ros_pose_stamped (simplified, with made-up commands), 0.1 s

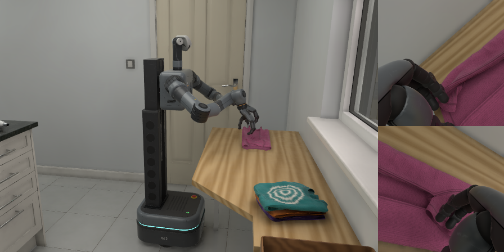R 509 -112 71, -28 9 -95, 91 -28 -30, 55, tips 17 12 123, 27 83 125, 6 84 125, -16 83 121. L 544 129 61, 16 -2 -99, -98 8 -16, 29, tips 17 -24 124, 26 -70 125, 6 -70 125, -15 -70 121. Base. Camera 552 -2085 614, -19 95 -26, 98 20 0
right_pose: {position: {x: 0.5089, y: -0.1119, z: 0.0712}, orientation: {x: -0.795, y: -0.588, z: 0.088, w: 0.122}}
right_gripper: {position: 0.0549}
right_thumb: {thumb_x: 0.0168, thumb_y: 0.0118, thumb_z: 0.1234}
right_index: {index_x: 0.0268, index_y: 0.0828, index_z: 0.1248}
right_middle: {middle_x: 0.0056, middle_y: 0.0836, middle_z: 0.1246}
right_ring: {ring_x: -0.0158, ring_y: 0.0832, ring_z: 0.1206}
left_pose: {position: {x: 0.5443, y: 0.1287, z: 0.0614}, orientation: {x: -0.675, y: 0.734, z: -0.060, w: 0.051}}
left_gripper: {position: 0.0290}
left_thumb: {thumb_x: 0.0167, thumb_y: -0.0242, thumb_z: 0.1239}
left_index: {index_x: 0.0256, index_y: -0.0697, index_z: 0.1249}
left_middle: {middle_x: 0.0056, middle_y: -0.0696, middle_z: 0.1249}
left_ring: {ring_x: -0.0146, ring_y: -0.0698, ring_z: 0.1213}
base: {forward: 0.0000, left: 0.0000, turn_left: 0.000}

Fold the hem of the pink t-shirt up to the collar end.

right_pose: {position: {x: 0.5168, y: -0.1034, z: 0.0819}, orientation: {x: -0.764, y: -0.632, z: 0.084, w: 0.101}}
right_gripper: {position: 0.0486}
right_thumb: {thumb_x: 0.0173, thumb_y: 0.0190, thumb_z: 0.1229}
right_index: {index_x: 0.0268, index_y: 0.0788, index_z: 0.1243}
right_middle: {middle_x: 0.0056, middle_y: 0.0808, middle_z: 0.1241}
right_ring: {ring_x: -0.0159, ring_y: 0.0815, ring_z: 0.1207}
left_pose: {position: {x: 0.5416, y: 0.1300, z: 0.0666}, orientation: {x: -0.644, y: 0.762, z: -0.059, w: 0.045}}
left_gripper: {position: 0.0294}
left_thumb: {thumb_x: 0.0168, thumb_y: -0.0238, thumb_z: 0.1239}
left_index: {index_x: 0.0255, index_y: -0.0698, index_z: 0.1248}
left_middle: {middle_x: 0.0056, middle_y: -0.0698, middle_z: 0.1248}
left_ring: {ring_x: -0.0145, ring_y: -0.0700, ring_z: 0.1212}
